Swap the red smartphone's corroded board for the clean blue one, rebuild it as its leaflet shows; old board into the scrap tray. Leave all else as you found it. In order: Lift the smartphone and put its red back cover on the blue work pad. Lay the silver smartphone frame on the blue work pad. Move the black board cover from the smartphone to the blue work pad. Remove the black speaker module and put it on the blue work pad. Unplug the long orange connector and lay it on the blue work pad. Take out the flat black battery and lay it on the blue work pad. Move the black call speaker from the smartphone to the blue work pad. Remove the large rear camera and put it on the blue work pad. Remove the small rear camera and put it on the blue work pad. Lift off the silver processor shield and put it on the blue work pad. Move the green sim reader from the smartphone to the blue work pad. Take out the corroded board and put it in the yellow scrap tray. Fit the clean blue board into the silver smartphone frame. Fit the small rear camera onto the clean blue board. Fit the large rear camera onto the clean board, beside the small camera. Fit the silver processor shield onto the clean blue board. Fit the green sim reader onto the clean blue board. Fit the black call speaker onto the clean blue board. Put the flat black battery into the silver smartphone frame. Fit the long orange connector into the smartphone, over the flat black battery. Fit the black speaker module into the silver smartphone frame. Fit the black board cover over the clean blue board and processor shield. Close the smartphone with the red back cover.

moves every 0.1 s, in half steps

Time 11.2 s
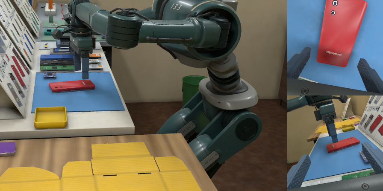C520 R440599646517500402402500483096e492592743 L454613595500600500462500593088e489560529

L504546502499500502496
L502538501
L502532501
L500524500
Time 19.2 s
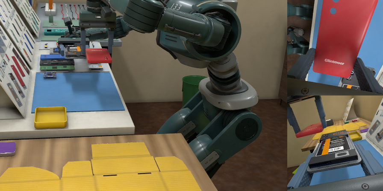C520 R447596609518499402402500482071e478598726 L469592582499600500402499482071e503547516

L534586456
L520590474
L509584489e508534486
L504572495
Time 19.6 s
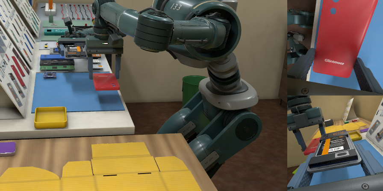C520 R447596609518500402402500482071e478598726 L474610575500600500402500482071e508556509

L503560499
L501550498
L501534498
L500518500
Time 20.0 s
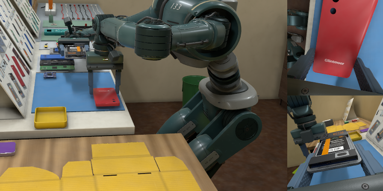C520 R447596609518500402402500482071e478598726 L474621575500600500402500482071e508561509

L500510500
L500508500
hold
hold
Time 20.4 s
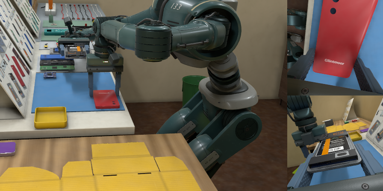C520 R447596609518499402402500482071e478598726 L474622575500600500402500482071e508562509

L500504500500500500510
L500504500500500500509
hold
hold
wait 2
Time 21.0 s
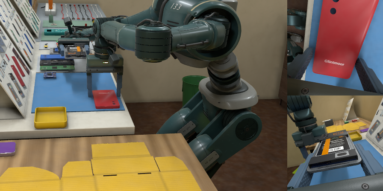C520 R447596609518499402402500482071e478598726 L474623575500600500402500482080e508562509

L500492500500500500504
L500482500
L498468499500500500504
L500456500
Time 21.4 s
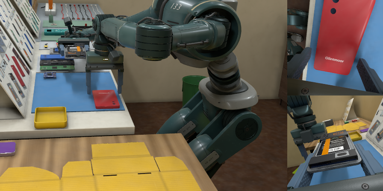C520 R447596609518499402402500482071e478598726 L474620575500600500402500482086e508561509

L499444502
L496434505
L489422510e492458514
L481410518e486448522
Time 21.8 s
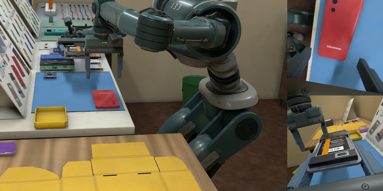C520 R447596609518499402402500482071e478598726 L473605576500600500402500482086e508554510

L468406534e470450539
L449418552
L436442566
L429466574
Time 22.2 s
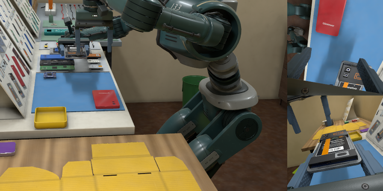C520 R447596609518499402402500482071e478598726 L463588586500600500402500482086e499545521

L430490570
L438508562
L451522548
L465532535
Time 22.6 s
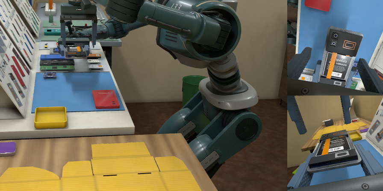C520 R447596609518499402402500482071e478598726 L450588599500600500402500482086e489544536

L479536519
L492530508
L497522501
L500514500
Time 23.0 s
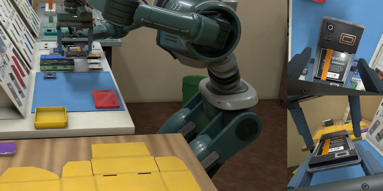C520 R447596609518499402402500482071e478598726 L447594602500600500402500482086e487547539

L500510500
hold
hold
hold
L500500500500500500476
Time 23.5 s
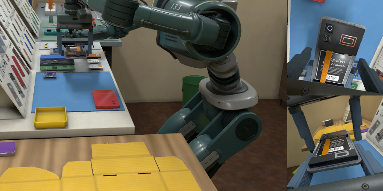C520 R447596609518499402402500482071e478598726 L447595602500600500402500482086e487548539

hold
hold
hold
hold
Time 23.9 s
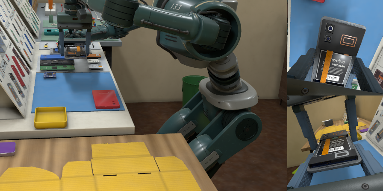C520 R447596609518500402402500482071e478598726 L447595602500600500402500482071e487548539

hold
hold
hold
R500500500500500500515
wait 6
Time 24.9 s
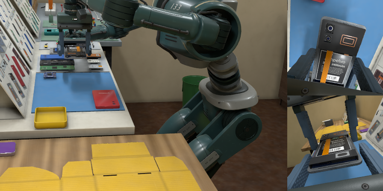C520 R447596609518499402402500482086e478598726 L447595602500600500402500482071e487548539

hold
R499502508500500500508 L500496500
R498508521 L500492500
R494510528502500501500 L502492496
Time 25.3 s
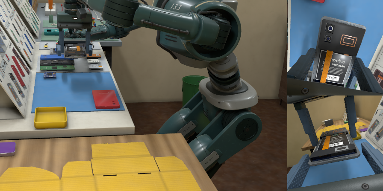C520 R446597612518500402402500482094e479598727 L447595602500600500402500482071e487548539

R495508526508502501500 L504494486
R495502526513504501500 L507498479
R496500529517504501500 L513504480
R496502535519506502460 L513516490500512500500
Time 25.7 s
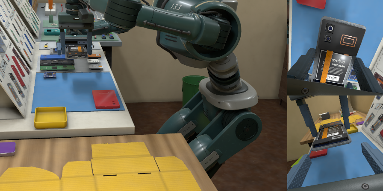C520 R445597618515510402401501485094e480594732 L449595598500600500402500483071e488548535

R497504542519506502460 L513530506500534500500
R499506548521506502460 L512538518500554500500e494514504
R502508551523506503460 L511542524500568500500
R506508551523508503460 L509546524500576500500
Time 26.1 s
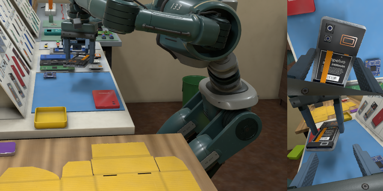C520 R445598627510523403401501489065e485585740 L451602601500600500402500518071e487551536

R512512547523506501460 L507550525500584500500
R517512540521506502460 L506548522500590500500
R520514530519506502460 L504544517502590501500
R521512522517504501462 L502540512502586501500
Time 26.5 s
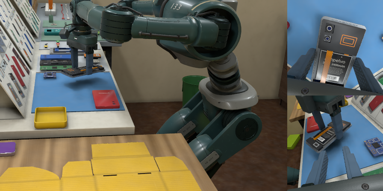C520 R449602636505539408400500495024e491578746 L452614606500600500438500578071e485558538

R520510515514504502500 L501536507500578500500
R514508508510504502500 L502532505500566500500
L501526503500552500500
R502500501 L500522500500534500500
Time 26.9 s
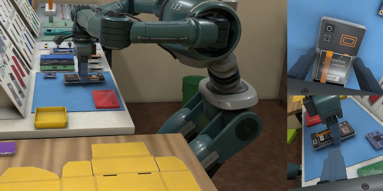C520 R451603637502545411400499497000e493576748 L453620607500600500475500597071e484563539

Re498492499 L498516499500514500500
L500512500500504500500
L500508500
L500506500500500500511
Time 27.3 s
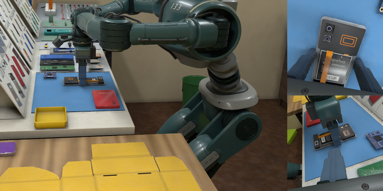C520 R451603637502545411400500497000e493575748 L453623607500600500482500598071e484564539

L500506500
L500506500
L501504498
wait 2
L501496498
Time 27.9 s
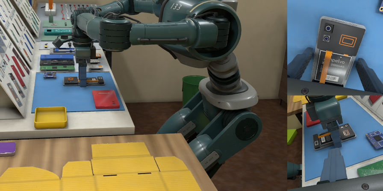C520 R451603637502545411400500497000e493575748 L453623607500600500482500598082e484564539

L502488496
L501478498
R502502496 L498474499
R502504479503498499500 L486466498
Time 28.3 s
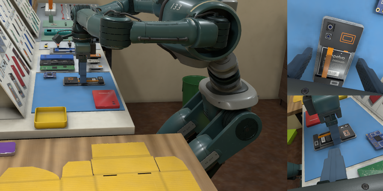C520 R451603637502545411400500497000e493575748 L453619606500600500482500598082e484563539

R503510458 L471464496500500500495
R505516434500500500500 L457474494
R507526423 L450490494
R510534417 L465498496
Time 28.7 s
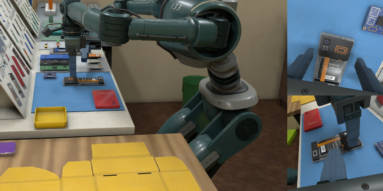C520 R453608622503546411400500497000e484577741 L443614605500600500482500598077e483560541

R507540423
R507538438
R506532457
R503526477e485504480
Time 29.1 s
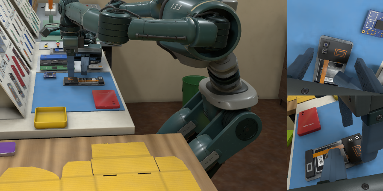C520 R454615610503546411400500497000e475581731 L443614605500600500482500598077e483561542

R501520492e495506491
R500518500e501508498
R499518502e501508498
R499522502e501508498
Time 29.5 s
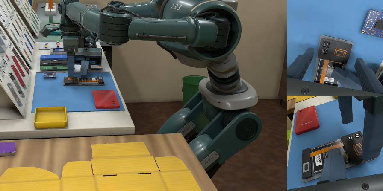C520 R454617610502545411400499497000e474582730 L443614605500600500482500598077e483560542

R501528503
R503530503
hold
hold
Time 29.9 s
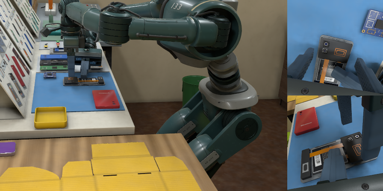C520 R454618610502543410400498497000e475583730 L443614605500600500482500598077e483560542

hold
hold
hold
L496502500
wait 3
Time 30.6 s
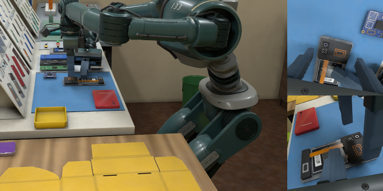C520 R454618610502542409400498497000e475583730 L443614605500600500482500598077e483561542

L500514500500500500495
L499528497
L499534497
L498530499
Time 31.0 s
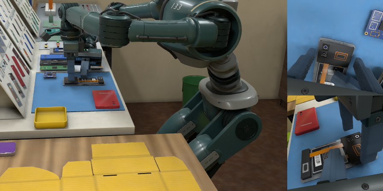C520 R454618610502542409400499497000e475583730 L443617605499600500482500598072e483563542

L498520499
L498514499
hold
hold
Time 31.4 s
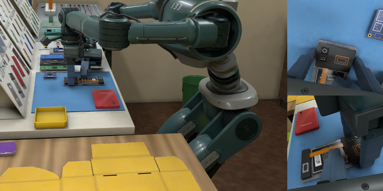C520 R454618610502543410400499497000e475583730 L443621605499600500482500598072e483564542

hold
L498500499501500498485
hold
hold
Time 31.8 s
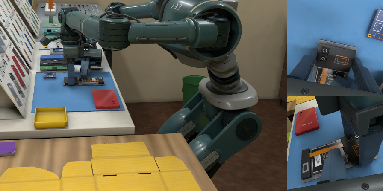C520 R454618610502543410400499497000e475583730 L443621605500600500482500598065e483564542

hold
L497500501
L497494501
L497488501
L498482499
L498486499500500500500
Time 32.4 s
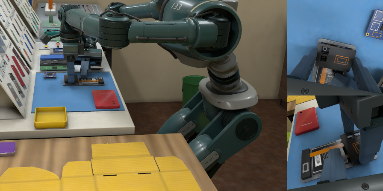C520 R454618610502543410400499497000e475583730 L443619605500600500482500598064e483563542

L498484499
L498484499
L498486499
L487490494
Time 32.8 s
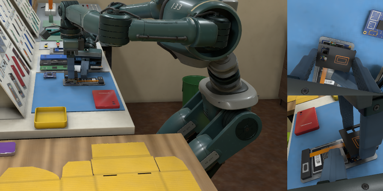C520 R454618610502543410400499497000e475583730 L443615605500600500482500598064e483562542

L466492483
L443500471
L423512462
L425526463
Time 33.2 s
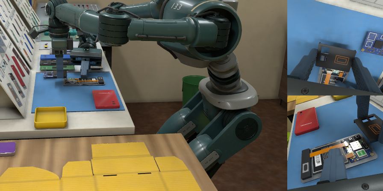C520 R454618610502543410400499497000e475583730 L435614600500600500482500598064e482562544

L443536471
L466536483
L486526492
L496516498
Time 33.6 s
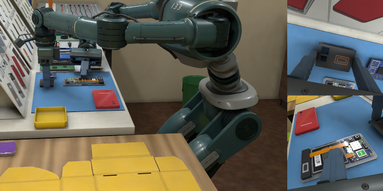C520 R454618610502543410400499497000e475583730 L424621595500600500482500598064e481565546

L498510499
L498508499
hold
hold
L498506499500500500510
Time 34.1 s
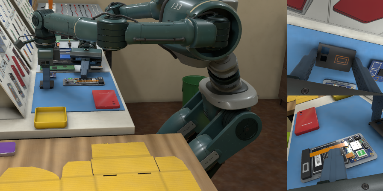C520 R454618610502543410400498497000e475583730 L424622595500600500482500598064e481566546

hold
hold
hold
L499500502
L499496502
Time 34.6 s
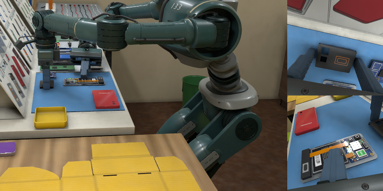C520 R454618610502543410400499497000e475583730 L424623595500600500482500598074e481566546

L498492499
L498488499
L502482494
L513474486
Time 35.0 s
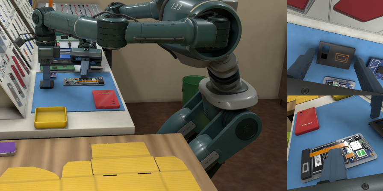C520 R454618610502543410400499497000e475583730 L425620595500600500482500598074e481565546

L526472474
L542476464e524478445
L561482459
L582486462
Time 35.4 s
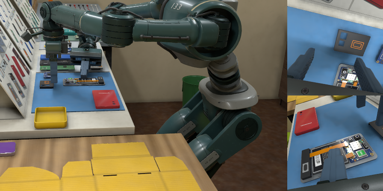C520 R454618610502543410400499497000e475583730 L434614588499600500482500598074e486560534

L598492481
L605496509
L599502539
L582504562
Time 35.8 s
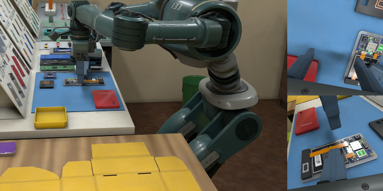C520 R454618610502543410400499497000e475583730 L455613589499600500482500598074e493560524

L563504575
L546504575
L532504566
L522506555
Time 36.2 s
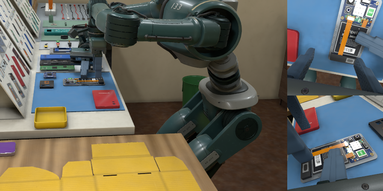C520 R454618610502543410400499497000e475583730 L466613604499600500482500598074e487559533

L512504538
L503502519
hold
L498502499
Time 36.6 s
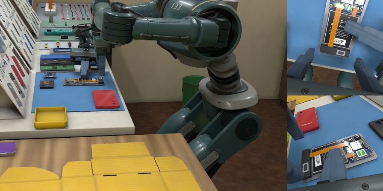C520 R454618610502543410400499497000e475583730 L468614610500600500482500598074e485559537

hold
hold
L498516499500500500496
L500530500
L500534500e498506504
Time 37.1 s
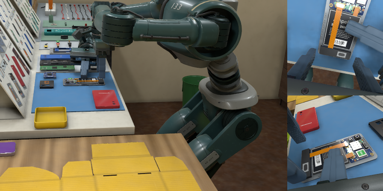C520 R454618610502543410400499497000e475583730 L468616609500600500482500598070e485561537

L497528501e498504504
L498520499e499508502
L498512499
L498506499
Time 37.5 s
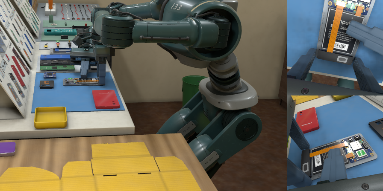C520 R454618610502543410400499497000e475583730 L468621610499600500482500598070e485562537

hold
hold
L498502499500500500484
hold
hold
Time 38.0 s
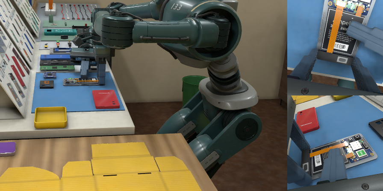C520 R454618610502543410400499497000e475583730 L468621610499600500482500598063e485562537

hold
hold
L498496499
L498490499501500498490
L498484499
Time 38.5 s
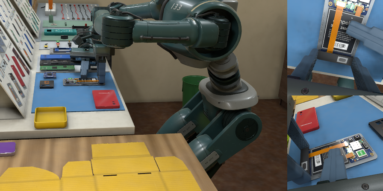C520 R454618610502543410400499497000e475583730 L468620609500600501482499598062e485562537

L498486499
L497484501
L496484498
L489486480
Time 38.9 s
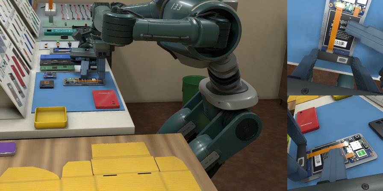C520 R454618610502543410400499497000e475583730 L468616609500600501482499598062e485560537

L479486458
L468492434
L460500417
L457510409498500499500
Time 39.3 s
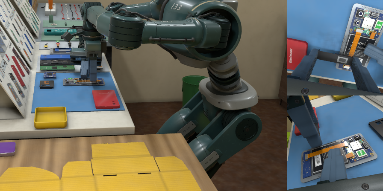C520 R454618610502543410400499497000e475583730 L462615597500600501482499598062e491560527

L459518414
L468526434
L478532456
L488528477
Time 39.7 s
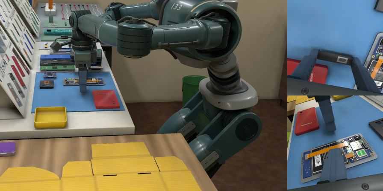C520 R454618610502543410400499497000e475583730 L456619582500600500482500598062e496563520

L494518493
L498512499
L498510499
L498506499
